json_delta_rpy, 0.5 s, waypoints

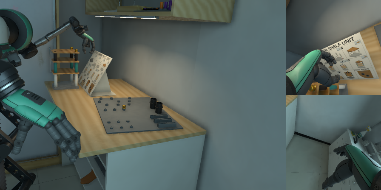R 401 -548 1035, 0 0 -100, 100 0 0, 96, tips 15 -12 123, 21 106 124, 4 106 125, -13 107 122, -28 104 102. L 335 660 1090, -2 6 -100, -72 -70 -2, 36, tips 15 -22 124, 24 -72 125, 7 -73 125, -10 -40 66, -21 -39 60. Base. Camera 540 -1001 1303, 11 95 -29, 99 -9 8

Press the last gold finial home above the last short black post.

{"right": {"position": {"x": 0.2, "y": 0.0, "z": 0.1}}, "left": {"position": {"x": 104.9, "y": -148.6, "z": -85.8}, "rotation": {"roll": -1.4, "pitch": -1.2, "yaw": -15.3}, "thumb": {"thumb_x": 0.1, "thumb_y": 0.1, "thumb_z": 0.1}, "index": {"index_x": 0.6, "index_y": -0.5, "index_z": 0.0}, "middle": {"middle_x": 0.6, "middle_y": -0.5, "middle_z": -0.2}, "little": {"little_x": 0.4, "little_y": -0.5, "little_z": -0.3}}, "base": {"forward": 0.1, "left": -0.2, "turn_left": 0.0}}
